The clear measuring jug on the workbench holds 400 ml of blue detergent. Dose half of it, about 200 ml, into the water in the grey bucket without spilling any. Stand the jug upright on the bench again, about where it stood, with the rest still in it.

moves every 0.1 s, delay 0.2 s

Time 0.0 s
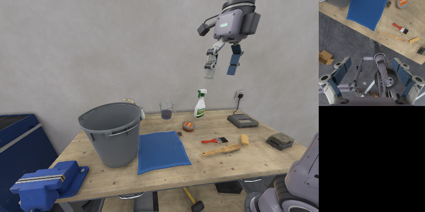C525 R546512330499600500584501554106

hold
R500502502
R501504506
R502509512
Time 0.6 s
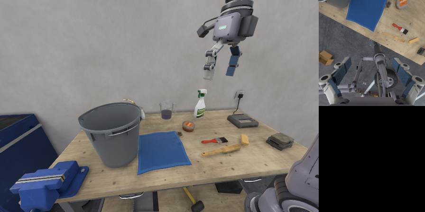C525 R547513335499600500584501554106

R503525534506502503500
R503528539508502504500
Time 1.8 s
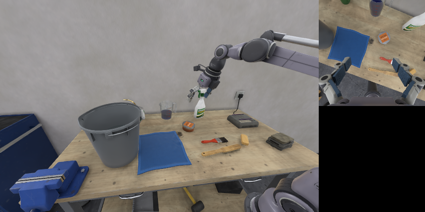C525 R551552385482590539590499544106

R501530543511503506481
R501529542510503505500
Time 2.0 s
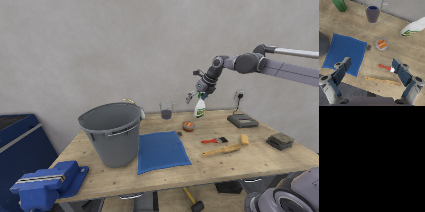C525 R551559395479586547591499542106

R500529542510503505463
R499530542511503505500
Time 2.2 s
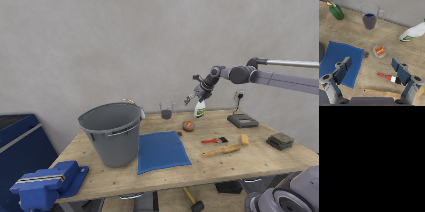C525 R553565406477581554592500540087

R499530543511503505478
R499530543510503505500
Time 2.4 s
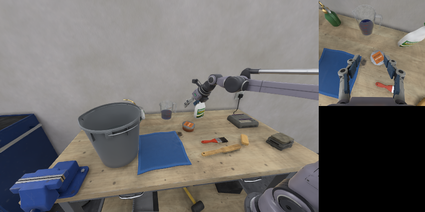C525 R553572415476576561593500538067

R497530543510503506472
R496529541509502505500
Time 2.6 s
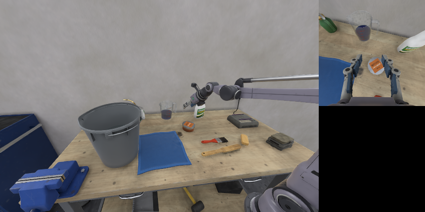C525 R552579423474570567593500536047

R495528540508502504500
R495525536506502503500
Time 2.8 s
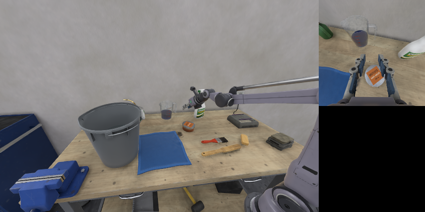C525 R552585434473564572594502534028

R495521529504501502500
R495515520502501501500
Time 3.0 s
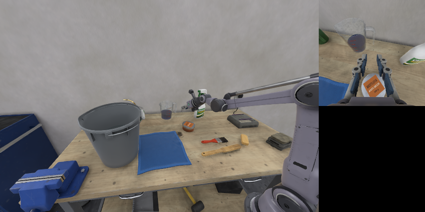C525 R551591442472559576595502533028

R496508511
R498504506500500500500
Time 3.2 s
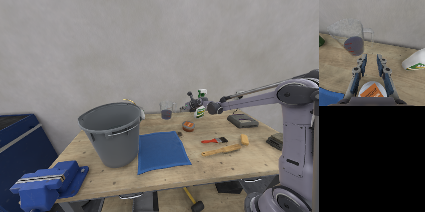C525 R549595445472557577595503532028

R499502503
hold
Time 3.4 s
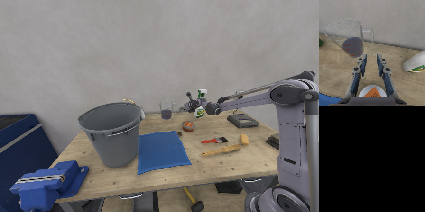C525 R548596447472557577595503532028

hold
R500500501
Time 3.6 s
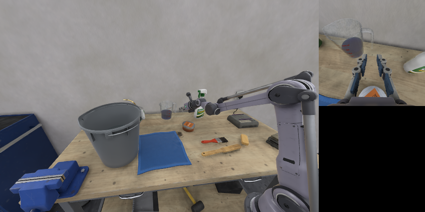C525 R550595449472557577595503532028

R499501503
R498503506
R496506512
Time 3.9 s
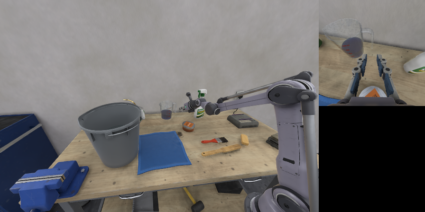C525 R550596449472557577595503532028

R494508518500501500500
R491511525500502500500
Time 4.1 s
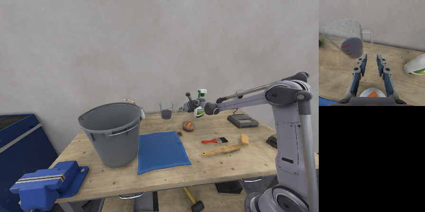C525 R547597450472557577595503532028

R489513530500502500500
R490512531
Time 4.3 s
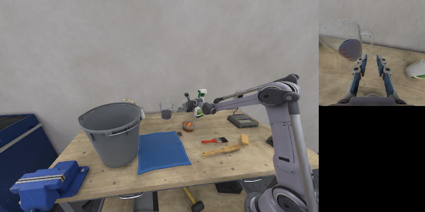C525 R546600456473557577595503531028

R491511530
R492509526
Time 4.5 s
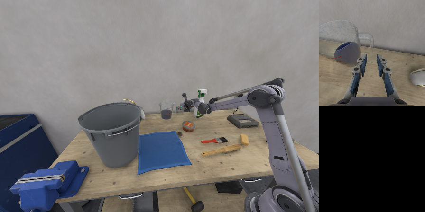C525 R545602464474557578595503530028

R493507521
R496505514
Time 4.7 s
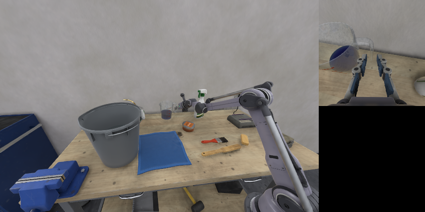C525 R541604469474558578595503530028

R498502508
R499501504
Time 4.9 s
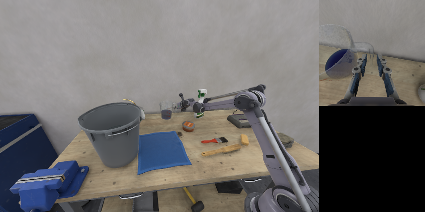C525 R540606472474558578595503530028

hold
hold
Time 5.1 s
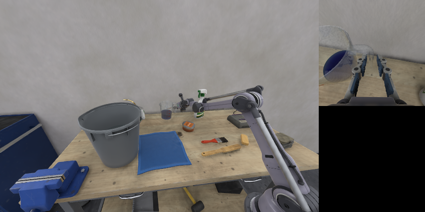C525 R540606473474557578595503530028

R500500499500500500472
hold
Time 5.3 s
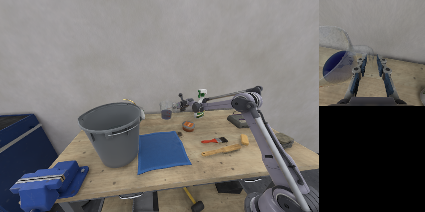C525 R540606473474557578595503530028

hold
hold
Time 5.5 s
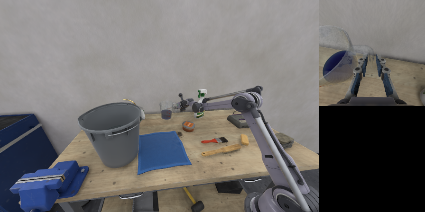C525 R540606473474557578595503530009

hold
hold
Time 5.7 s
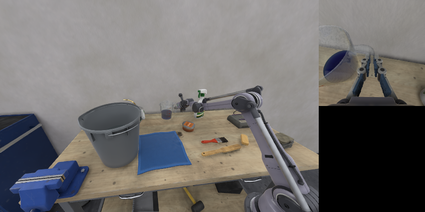C525 R541605475474557578595503530009

R500496500
R500491500
R499483499
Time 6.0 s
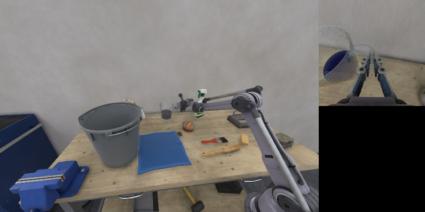C525 R542605475475558578595502530009

R497476498
R495468495
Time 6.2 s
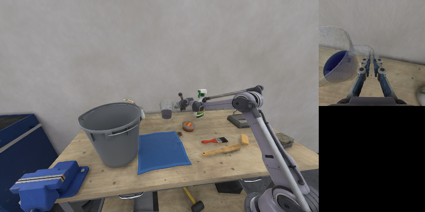C525 R541602474475558578595501530009

R493461492500499502500
R489456488500498502500
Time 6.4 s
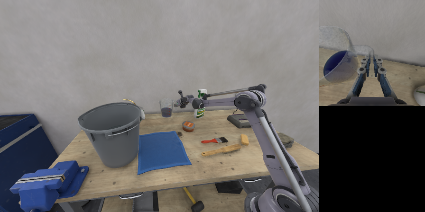C525 R541595474475558578595501530009

R486454485500497502500
R484454483500495502500
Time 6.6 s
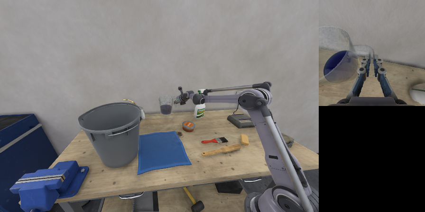C525 R538586471474558577595501531009

R483455481500494502500
R480456479500493502500
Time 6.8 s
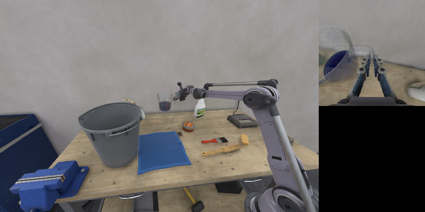C525 R535576467471558576594501535009

R479457478501493502500
R479458477501493502500
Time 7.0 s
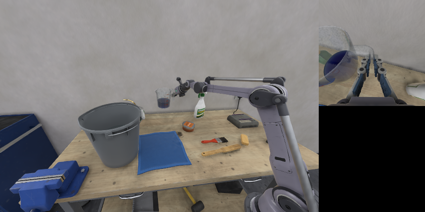C525 R531566463467558574592501540009

R478461476500493502500
R476462475499493502500
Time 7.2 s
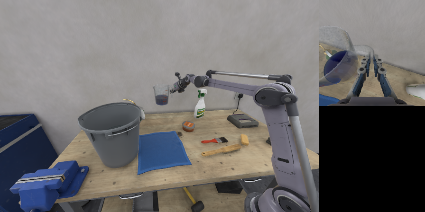C525 R526557458463558573590501544009

R475462473500493502500
R475464473500494502500
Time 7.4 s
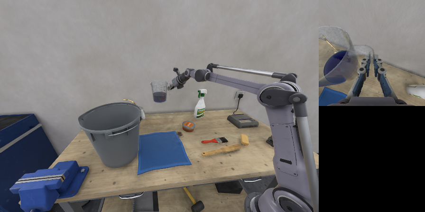C525 R521549452459558570587501549009

R474465472500493501500
R473467471502493499500
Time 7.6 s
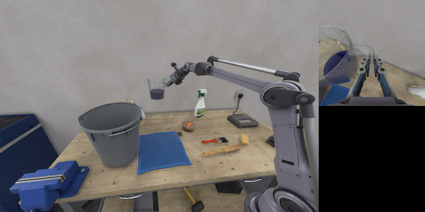C525 R515541446456558569584501554009

R473468470504493496500
R473470470506493493500
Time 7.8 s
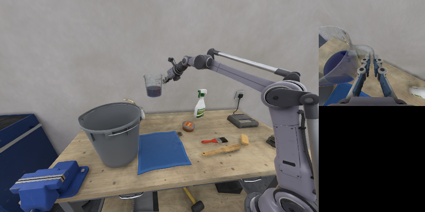C525 R509534440453558567581499558009

R474473471509494491500
R473477471510494490500
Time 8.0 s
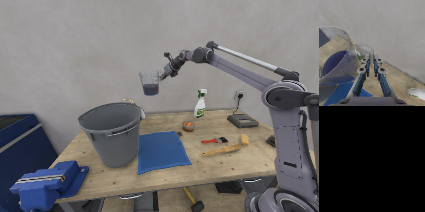C525 R503527433454558567578490562009

R472478469510493489500
R472480469510494490500
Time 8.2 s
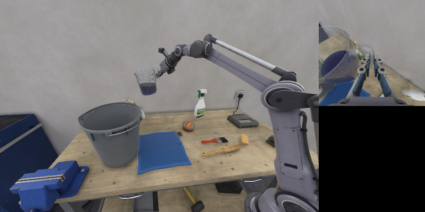C525 R498522427456556570574478564009

R471482468511495490500
R471486468512495490500
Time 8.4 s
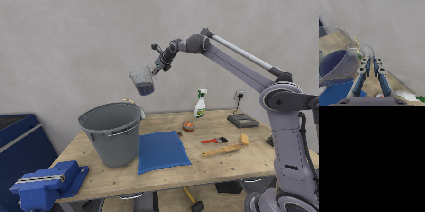C525 R491518420458554573568466565009

R470489467511496490500
R471493467510497491500
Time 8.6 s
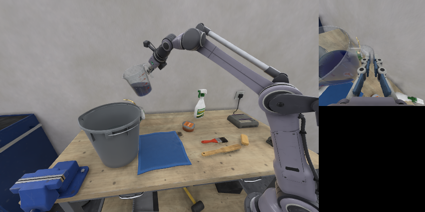C525 R485515413460551576562453563009

R474496470508498493500
R479500476505499496500
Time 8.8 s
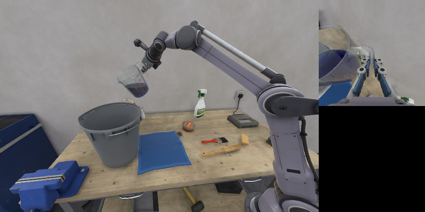C525 R478513406463548580557444560009

R483502481502500498500
R489502487
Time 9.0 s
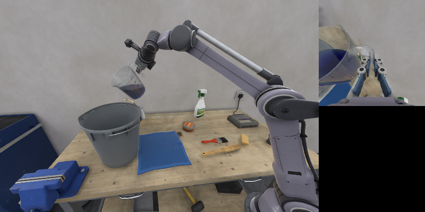C525 R473513401464545582554438558009

R494501492
R497501496
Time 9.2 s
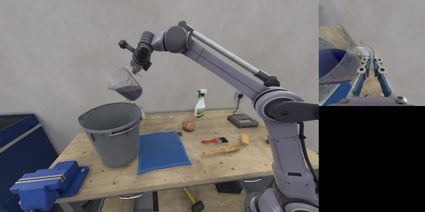C525 R471514397465545582553437557009

hold
hold
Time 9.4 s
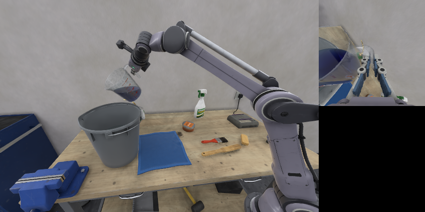C525 R470515397465545582553438557009

hold
R497497497502500499500
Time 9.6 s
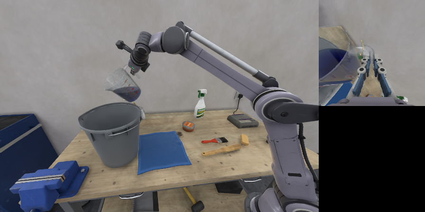C525 R470515397465545582553438557009

R494496492505500496500
R490495487508500494500
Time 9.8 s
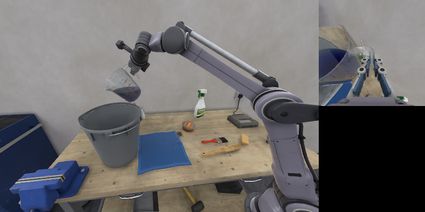C525 R469514396465544583552436556009

R488495486509500493500
R486496485509500492500
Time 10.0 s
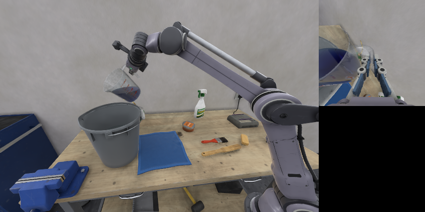C525 R467513394468541585549430552009

R487497485509500492500
R489498487508499493500
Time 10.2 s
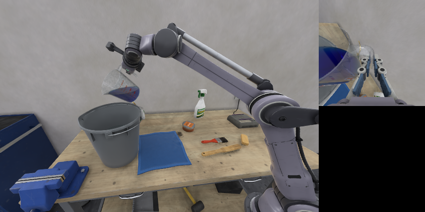C525 R464513391470537588544423547009

R491499489507499494500
R492500491505500495500
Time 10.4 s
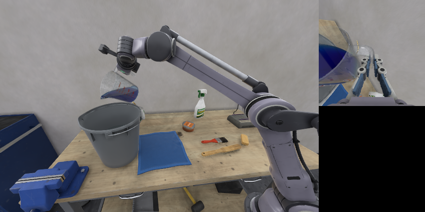C525 R461513388472532590539418542009

R493500492504500496500
R495499493504500497500
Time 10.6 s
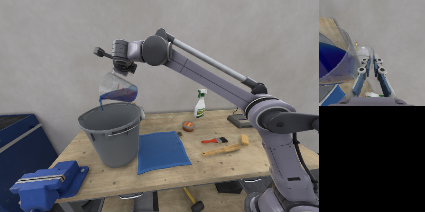C525 R460513386473530592535414538009

R496500495503500498500
R497500496502500498500
